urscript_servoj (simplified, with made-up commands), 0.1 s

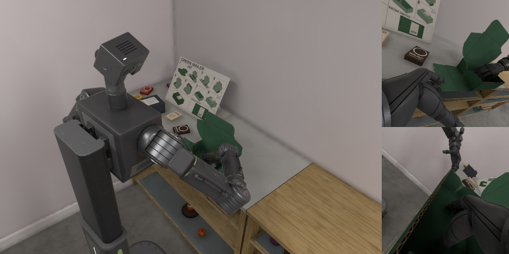R joints 34 38 -58 95 75 -54 -46, 441 -79 12, 1 4 -100, 13 99 4, 81, tips 12 -14 101, 17 88 105, 3 89 105, -11 90 102, -23 87 86. L joints -15 45 -6 98 109 -51 -1, 373 218 46, -23 -89 -39, -97 15 21, 81, tips 12 11 103, 18 -85 105, 4 -90 105, -11 -90 102, -23 -87 86. Torso joints 833. Base. Camera -383 -779 1053, 57 57 -59, 71 -70 0
right: servoj([0.5882, 0.6632, -1.0195, 1.6626, 1.3067, -0.9477, -0.7955])
right: rq_move(0)
right: set_thumb([0.012, -0.014, 0.101])
right: set_index([0.017, 0.088, 0.105])
right: set_middle([0.003, 0.089, 0.105])
right: set_ring([-0.011, 0.090, 0.102])
right: set_little([-0.023, 0.087, 0.086])
left: servoj([-0.2640, 0.7810, -0.1055, 1.7100, 1.9028, -0.8962, -0.0217])
left: rq_move(0)
left: set_thumb([0.012, 0.011, 0.103])
left: set_index([0.018, -0.085, 0.105])
left: set_middle([0.004, -0.090, 0.105])
left: set_ring([-0.011, -0.090, 0.102])
left: set_little([-0.023, -0.087, 0.086])
set_torso([0.833])
set_base([0.000, 0.000, 0.0000])

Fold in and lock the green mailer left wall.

right: servoj([0.5960, 0.6503, -1.0338, 1.6438, 1.2857, -0.9630, -0.7815])
right: set_thumb([0.011, -0.014, 0.101])
right: set_index([0.017, 0.089, 0.105])
right: set_middle([0.003, 0.086, 0.107])
right: set_little([-0.024, 0.089, 0.086])
left: servoj([-0.2381, 0.7252, -0.1284, 1.5876, 1.9237, -0.9377, -0.0933])
left: set_thumb([0.013, 0.011, 0.103])
left: set_index([0.018, -0.090, 0.104])
left: set_middle([0.004, -0.089, 0.105])
left: set_little([-0.024, -0.087, 0.086])
set_base([0.000, 0.000, 0.0001])
